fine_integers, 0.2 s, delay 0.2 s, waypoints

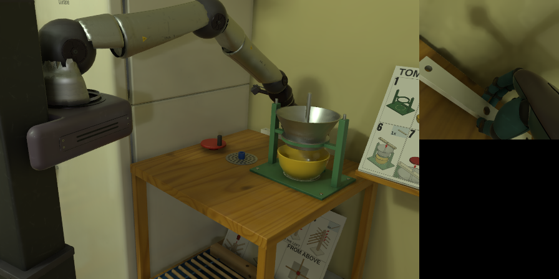R 769 -253 45, -2 -8 -100, 96 -28 0, 23, tips 15 26 124, 24 64 125, 6 64 125, -10 41 56, -22 41 51. Base. Camera -482 -649 483, 82 47 -33, 50 -86 1
76891,-25300,4481,24686,18580,-1035,2348,1506,2585,12429,2397,6447,12536,599,6420,12537,-996,4143,5641,-2164,4110,5137,0,0,0

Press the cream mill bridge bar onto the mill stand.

76027,-25804,7481,24684,18579,-1034,870,1590,3843,12139,2247,5887,12319,569,5755,12306,-996,4343,5541,-2127,4115,5113,-8,-13,-2
